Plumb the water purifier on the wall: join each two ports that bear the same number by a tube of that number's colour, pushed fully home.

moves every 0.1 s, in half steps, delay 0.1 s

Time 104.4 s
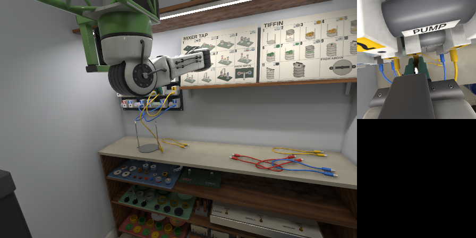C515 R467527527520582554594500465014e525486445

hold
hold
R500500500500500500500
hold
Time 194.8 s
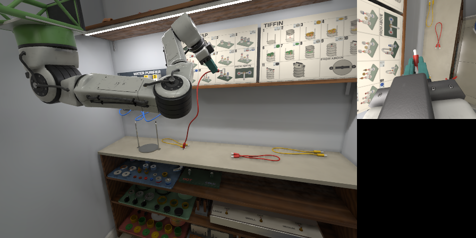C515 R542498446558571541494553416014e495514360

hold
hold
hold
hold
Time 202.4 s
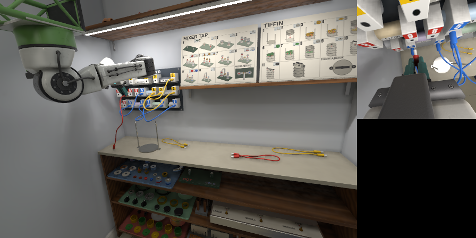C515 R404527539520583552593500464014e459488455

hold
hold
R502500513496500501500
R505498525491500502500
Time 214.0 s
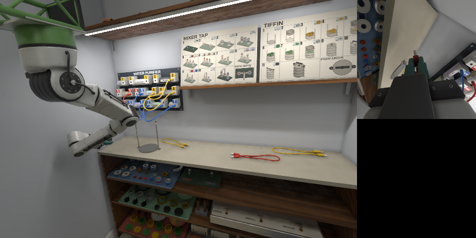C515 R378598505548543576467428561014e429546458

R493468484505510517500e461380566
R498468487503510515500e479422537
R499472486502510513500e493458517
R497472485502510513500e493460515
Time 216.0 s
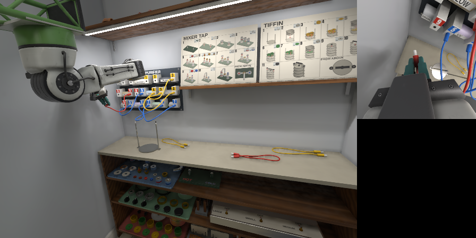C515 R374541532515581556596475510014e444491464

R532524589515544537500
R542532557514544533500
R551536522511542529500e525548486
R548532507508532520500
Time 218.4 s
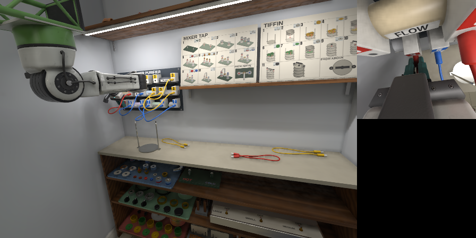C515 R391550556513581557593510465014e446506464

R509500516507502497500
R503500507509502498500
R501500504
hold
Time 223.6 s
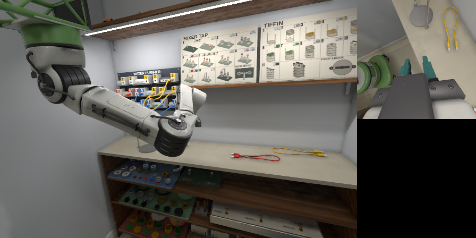C515 R491575460450580533558503581034e491543360

B510451501
B511445501
B512442501
B512441501
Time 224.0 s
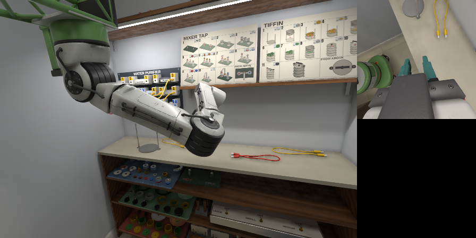C515 R514575456449580533558503582034e513543357

B512442500
B511445500
B510450501
B509456501
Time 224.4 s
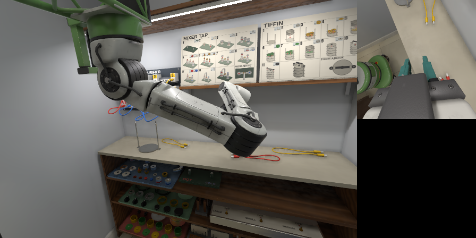C515 R540575453449580533558503582034e539543354

B507464500
B505474500
B503485500
hold
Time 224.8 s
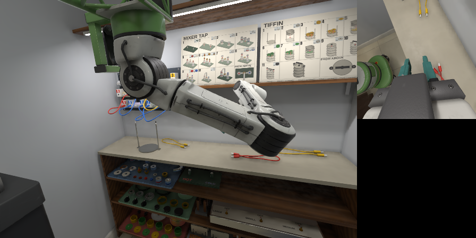C515 R554575451449580533558503582034e556543351

hold
R510518502502490502500
R524542504501480504500
R531564510503470505500
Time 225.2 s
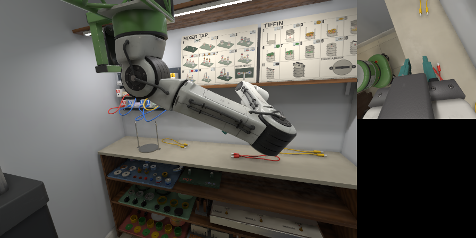C515 R556578451447579531554503584034e557543352

R534578513504462503500
R536586515504460501500
R537586517503460496500e508492587
R541576520501462492500e509484593
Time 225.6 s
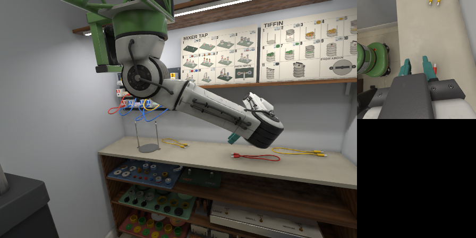C515 R563594454438577517529502596034e558545366

R543562520500464488500e505480594
R534544517500474490500
R521524508499486494500
R510512502501496496500
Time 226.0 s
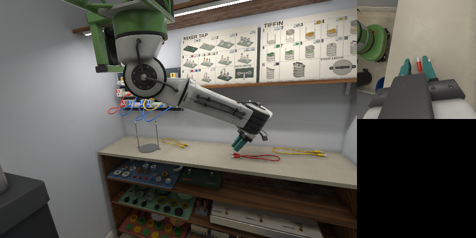C515 R571606458440580504507500600034e558541385

R504502501
R500500500500500498500
hold
hold
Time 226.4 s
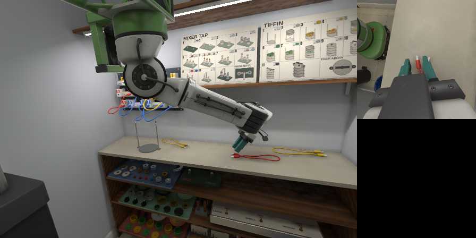C515 R571607458441581503506500600034e558541387

R500498500
hold
hold
R489514496
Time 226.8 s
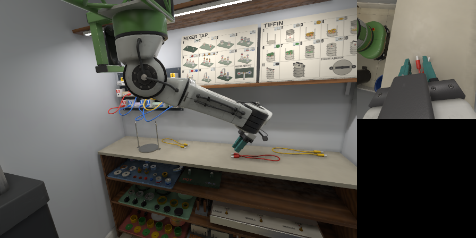C515 R572607458442581503506500600034e558541387

R479530494
R481536494
R491532496
R496528497
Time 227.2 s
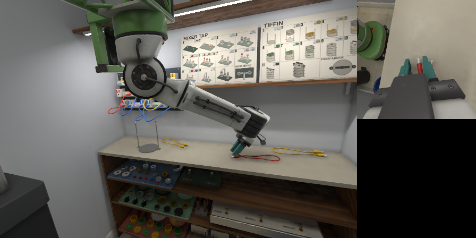C515 R568613457442581503506500600034e557544385

R500522500
R505512505
R508506510
R513502515
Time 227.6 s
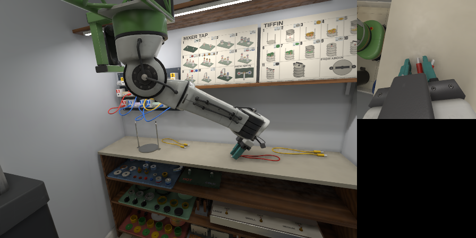C515 R569617458441581503506500600034e555546387

R516500513
R517498505
R519500495
R516500491
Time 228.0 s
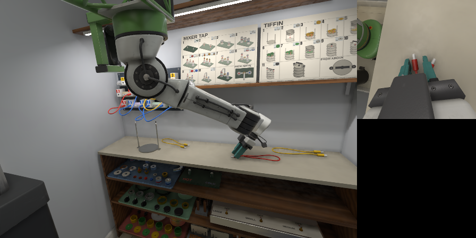C515 R572617460441581503506500600034e555544393

R510502490
hold
R502500498
hold
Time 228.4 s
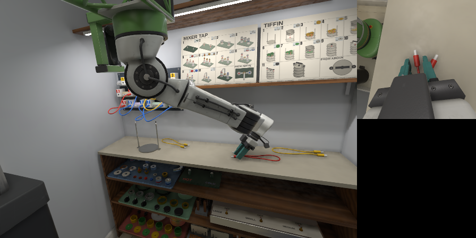C515 R574618458441581503506500600034e555544394

hold
hold
hold
hold
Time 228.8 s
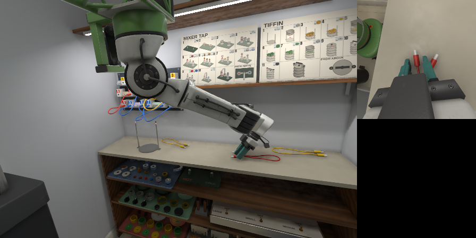C515 R574618458442581503506500600034e555544394

hold
hold
hold
hold
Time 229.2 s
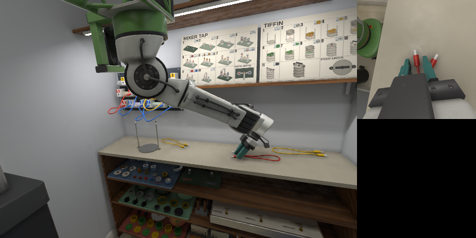C515 R574618458442581503506500600034e555544394

hold
hold
R500500500500500500467
hold
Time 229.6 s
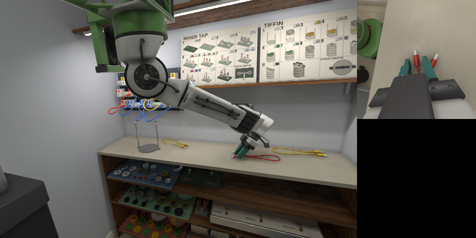C515 R574618458442581503506500600034e555544394

hold
hold
hold
hold
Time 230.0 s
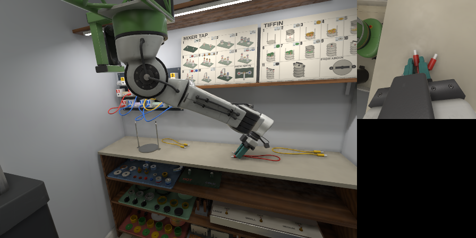C515 R574618458442581503506500600015e555544394

hold
hold
R495470495502504500500e513494464
R491438494504512499500e522492429
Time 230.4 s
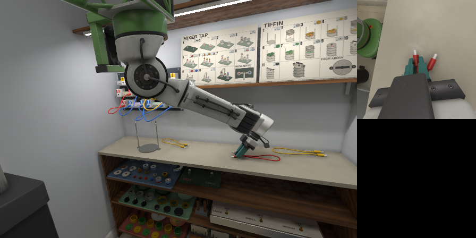C515 R574616458442581504507499600014e556543391

R485414505509530498500e519498402
R477400524515544497500
R471388523515548497500
R468382516513544498500e496504414
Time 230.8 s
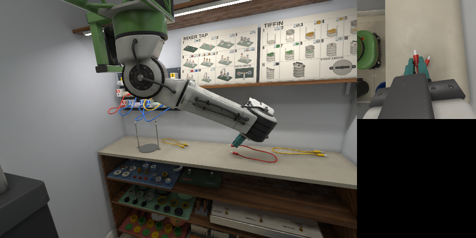C515 R570598461447582523529492595014e559543375

R472380507508530500500e504484438
R480376498504518499500e514466460
R489374496503508496500e521450477
R494376497503504496500e522444490
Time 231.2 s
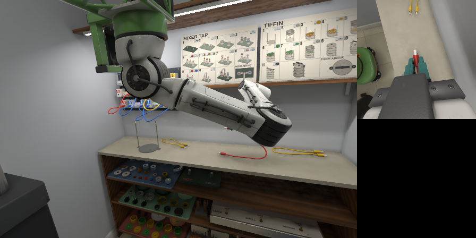C515 R565572461455581538548486587014e560541361

R502376502501504496500e524436501
R503376505501506496500e524432504
R502374509498512498500e523426508
R500376510498518500500e520424512
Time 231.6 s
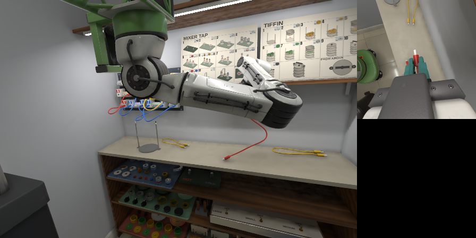C515 R566542462460582541553484584014e566523360

R489378514496528501500e515424505
R479384516495540505500e511426504
R463406515494548509500e506442491
R447434512496554511500e501454482
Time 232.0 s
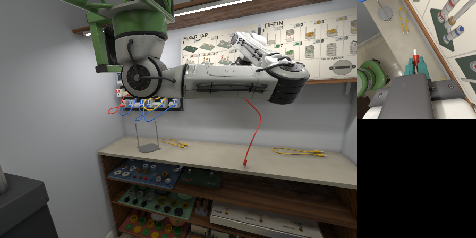C515 R561518465470583547574489567014e568508361

R437458509496556511500
R432476505498554510500
R426488504500550510500
R424490504500548510500e499470496
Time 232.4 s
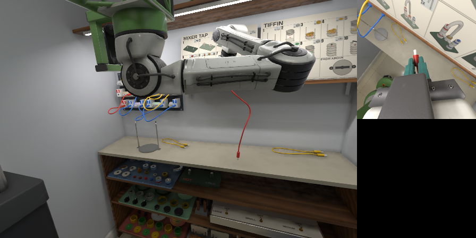C515 R549513466483582554593495537014e568502358

R424490504500544508500
R428488505501538504500
R444484506501526504500
R460484505502514502500
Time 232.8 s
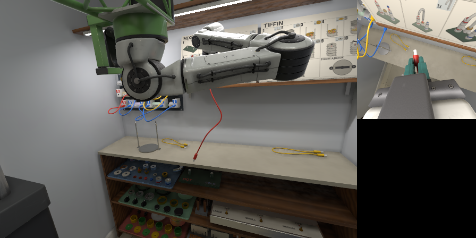C515 R533510467496582558600499508014e568495360

R479488504502506502500
hold
hold
hold
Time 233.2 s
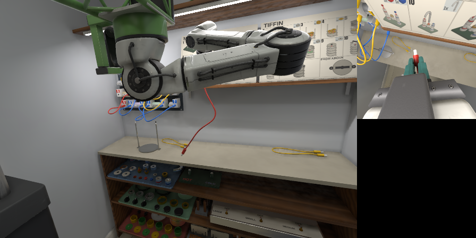C515 R529508468498581558600500503014e568492362

hold
hold
hold
R502500498
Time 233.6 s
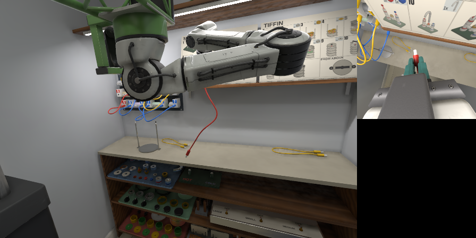C515 R529509468498581558600500504014e568492362

hold
hold
hold
hold
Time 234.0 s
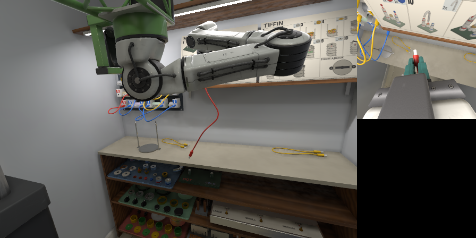C515 R529509468498581558600500504014e568492362

hold
B500501500
B498508500
B496517499
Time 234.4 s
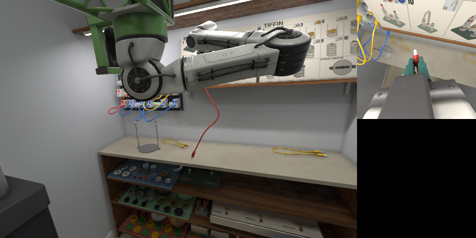C515 R529509468498581558600500504014e568492362

B494526498
B492534498
B491541497
B490546497
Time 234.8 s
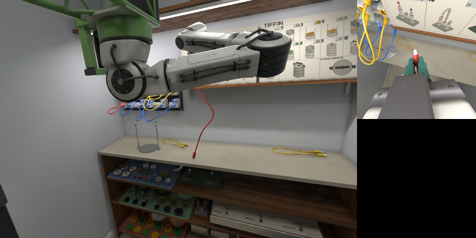C515 R517509469498581558600500503014e557492363

B489549497
B488551497
B488552497
B489550497
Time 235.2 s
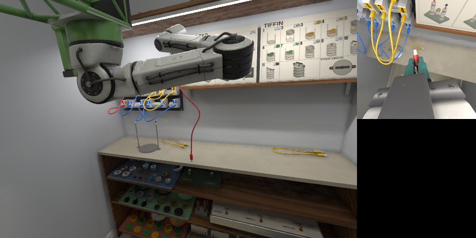C515 R496509471498581558600500502014e536492364

B490547497
B491543497
B492537498
B493529499
